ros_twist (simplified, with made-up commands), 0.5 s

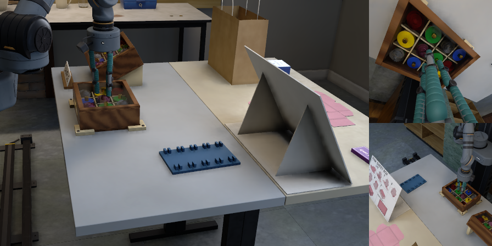R 415 202 892, 0 0 -100, 98 -19 0, 34. Base. Camera 231 -1197 1435, 28 86 -42, 96 -29 5

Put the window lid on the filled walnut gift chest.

twist: {linear: {x: -0.001, y: 0.002, z: 0.091}, angular: {x: 0.00, y: 0.00, z: 0.00}}
gripper: {position: 0.093}
cmd_vel: {linear: {x: 0.000, y: 0.000}, angular: {z: 0.000}}
